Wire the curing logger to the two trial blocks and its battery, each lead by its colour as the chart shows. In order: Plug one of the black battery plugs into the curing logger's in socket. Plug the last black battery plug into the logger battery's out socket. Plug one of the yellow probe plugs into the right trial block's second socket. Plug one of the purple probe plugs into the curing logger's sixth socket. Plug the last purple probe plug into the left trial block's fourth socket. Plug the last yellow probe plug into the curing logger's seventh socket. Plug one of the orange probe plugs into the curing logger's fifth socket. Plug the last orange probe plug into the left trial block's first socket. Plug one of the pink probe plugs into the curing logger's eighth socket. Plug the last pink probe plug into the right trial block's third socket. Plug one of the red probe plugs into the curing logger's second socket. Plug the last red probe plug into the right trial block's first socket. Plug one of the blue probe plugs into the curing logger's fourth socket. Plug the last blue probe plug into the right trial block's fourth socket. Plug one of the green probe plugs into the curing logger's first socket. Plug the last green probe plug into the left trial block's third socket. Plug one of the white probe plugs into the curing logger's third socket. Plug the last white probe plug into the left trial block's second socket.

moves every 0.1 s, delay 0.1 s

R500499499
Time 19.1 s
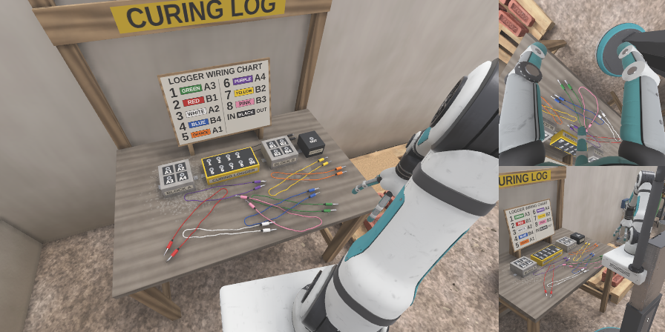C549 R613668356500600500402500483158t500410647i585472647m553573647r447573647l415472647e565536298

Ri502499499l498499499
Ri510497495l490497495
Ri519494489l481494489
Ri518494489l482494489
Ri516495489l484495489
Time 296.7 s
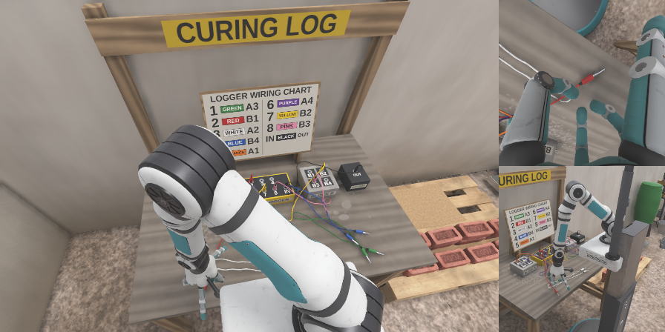C549 R463723311500600500403500524026t500479633i611464631m512517633r488516633l387463629e483560301

hold
R499513496
R497527494
R496531493
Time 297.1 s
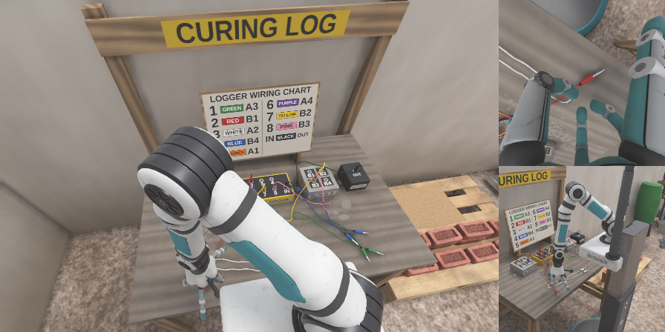C549 R462725311499600500403499523026t500479633i611464631m512517633r488516633l387463629e480562302

R496528494499499499500
R498524496
R500519498499500499500
R501513499
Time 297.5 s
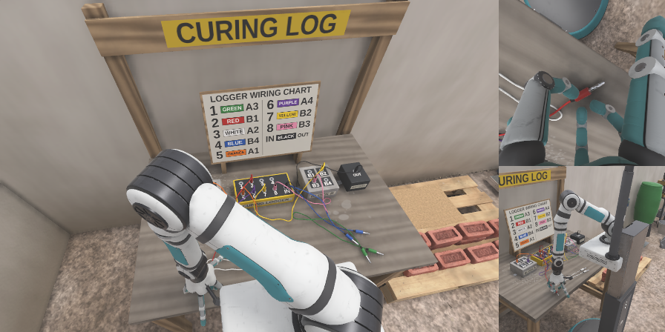C549 R461738309501600500403501523026t500479633i611464631m512517633r488516633l387463629e473574304

R501508499
R501505499500500500500
hold
R501501500r500501500
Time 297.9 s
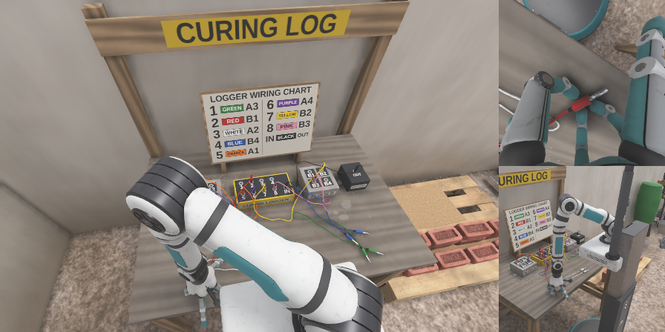C549 R461742309502600499403502523025t500479633i611464631m512517633r488516632l387463629e470578304

Rm500501500
hold
Rt500502500m499500501r501500501
Rt500505500m497497501r503497501
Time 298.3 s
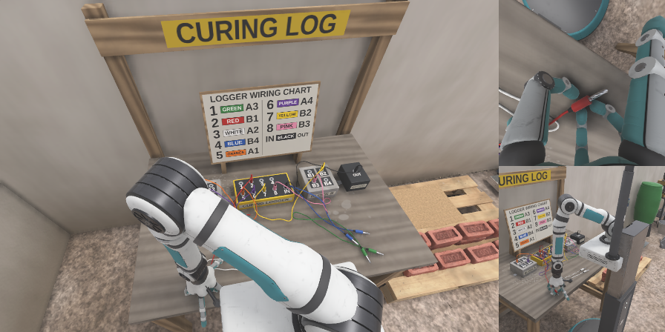C549 R461743309502600499403502523025t500479633i611464631m513516632r488516632l387463629e470579305

hold
Rt500505500m497497500r503497500
Rt500505500m497496500r503496500
Rt500505500
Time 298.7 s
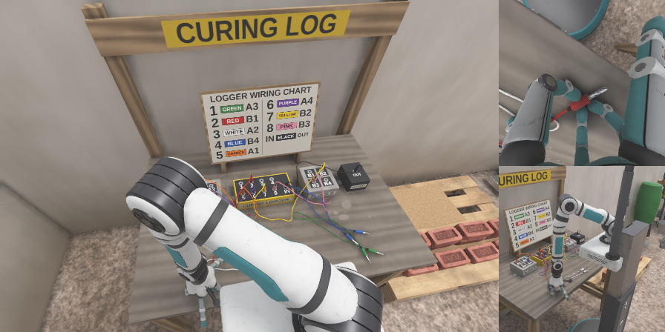C549 R460742309502600499403502523016t500484633i611464631m510513632r491513632l387463629e470579304

Rt500501499m499499500r500499500
Rt500504497i500501500m498497498r502497498l502501502
Rt500507495i497501503m496495496r504494496l505502505
Rt500508495i494502505m496494496r504494496l506502505
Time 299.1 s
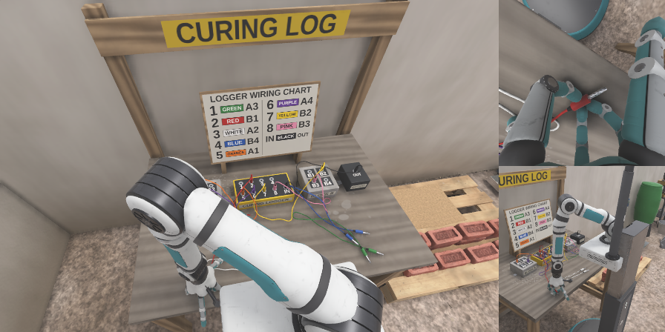C549 R460742309502600499403502523013t500486633i610465632m509512632r492512632l388463630e470578304

Ri493502505l506502505
Ri494502505
Ri494502504
Ri494502504
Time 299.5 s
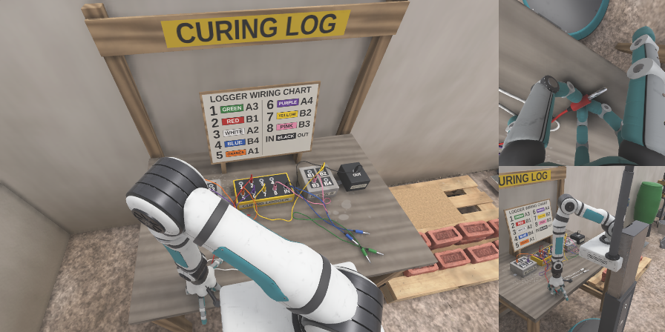C549 R461743309502600499403502523012t500487632i603467637m508512632r492512632l388464630e470579304

hold
R501498499i495501503
R501488499
R501474499500502500500i496501502l506502505
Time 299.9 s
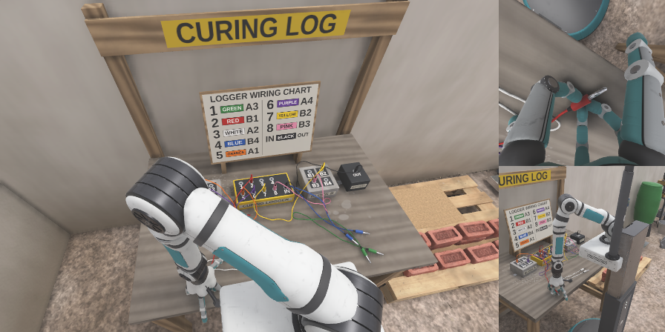C549 R461742308502600499403502523012t500487633i596469642m508512632r492512632l390464632e470578304

R501462500500511500500l506502505
R501456500500521499500i498501501l506502505
R500458502501529499500i498501501l506502504
R499463505501534499500i498501501l506502504
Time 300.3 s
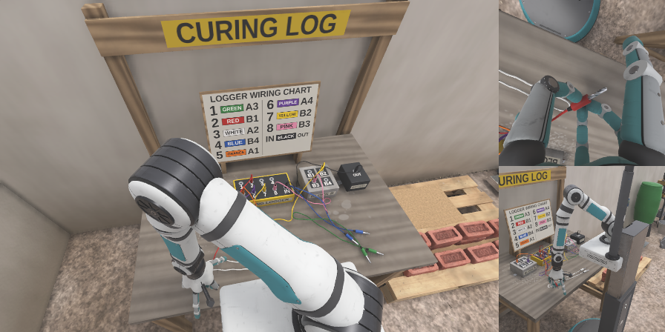C549 R461725309502600499410503543012t500487633i593470644m508512632r492512632l397467638e477565301

R497470512499536499500l506502504
R495477518498536498500i498501501l507502504
R494484523496535497500
R493490525495534496500
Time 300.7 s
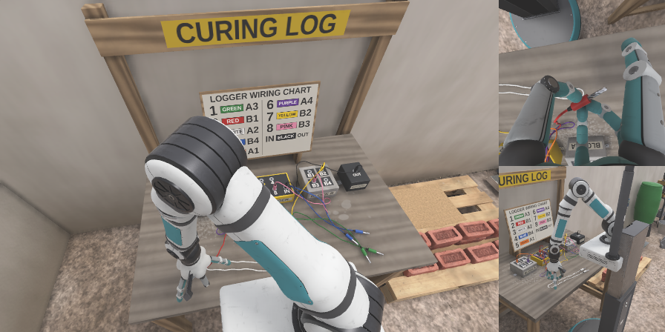C549 R459714315504600496445505584012t500487633i591471645m508512632r492512632l405469643e486555300

R492495525495534495500i498500500l503501501
R492498525495534494500
R493499525494534493500l503501501
R493498525494534492500
